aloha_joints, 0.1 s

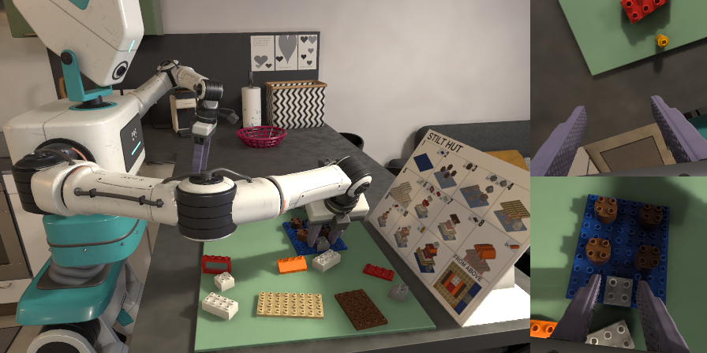R joints 91 31 -96 62 -57 73 -69, 582 -112 937, -4 52 -85, 100 8 0, 44. L joints 129 59 -115 131 -60 91 -126, 275 242 1007, -20 4 -98, -21 -98 0, 79. Torso joints 356. Base. Camera 353 -867 1415, 11 92 -37, 99 -13 -2
[2.246, 1.032, -2.014, 2.288, -1.050, 1.595, -2.193, 0.62, 1.581, 0.541, -1.672, 1.084, -1.002, 1.266, -1.208, 0.35, 0.356, 0.000, 0.000, 0.000]

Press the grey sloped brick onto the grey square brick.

[2.254, 1.012, -1.994, 2.250, -1.023, 1.617, -2.205, 0.62, 1.603, 0.547, -1.667, 1.094, -1.000, 1.280, -1.185, 0.35, 0.356, 0.000, 0.000, 0.000]
